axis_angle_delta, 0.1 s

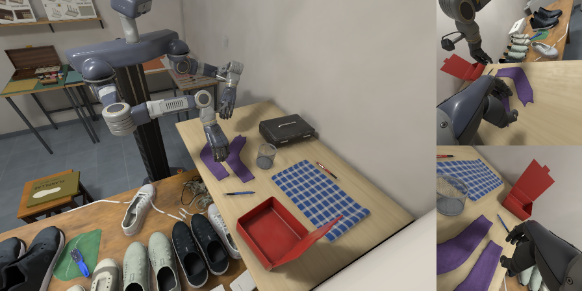R 610 -12 120, 0 0 -100, 97 -23 0, 35, tips 15 23 124, 21 72 125, 4 73 125, -12 74 122, -28 77 109. L 425 212 125, 2 -5 -100, -45 89 -6, 35, tips 15 -24 123, 21 -72 125, 4 -76 125, -12 -76 122, -27 -78 109. Base. Camera 1007 -451 722, -50 53 -68, 72 69 2

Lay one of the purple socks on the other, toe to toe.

right position: 1.5 -0.3 -3.7; rotation: 0.07 -0.14 -0.99 1.0; gripper: 3.8; thumb: -0.1 -0.3 0.1; index: 0.0 0.1 0.0; middle: 0.0 0.0 0.1; ring: 0.0 0.0 0.0; little: 0.0 -0.1 0.0
left position: 0.5 -2.9 -4.2; rotation: -0.04 -0.08 -1.00 5.0; gripper: 4.2; thumb: 0.0 0.5 0.1; index: 0.0 -0.2 0.1; middle: 0.0 0.0 0.1; ring: 0.0 0.0 0.0; little: 0.0 0.0 0.0
base: 0.0 0.0 0.0
